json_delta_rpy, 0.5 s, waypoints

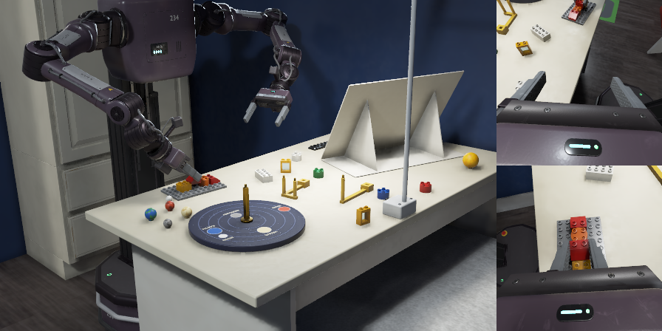R 516 -209 44, 8 71 -70, 99 -11 0, 30. L 407 166 112, 21 -79 -57, -97 -26 0, 110. Base. Camera 1842 -1195 604, -71 64 -31, 68 74 -3

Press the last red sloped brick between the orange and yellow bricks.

{"right": {"position": {"x": -0.2, "y": -2.3, "z": -5.1}, "rotation": {"roll": 4.4, "pitch": -0.7, "yaw": 0.0}, "grip": 0.01}, "left": {"position": {"x": 0.2, "y": -0.3, "z": 0.0}, "rotation": {"roll": 0.0, "pitch": 0.1, "yaw": 0.0}}}
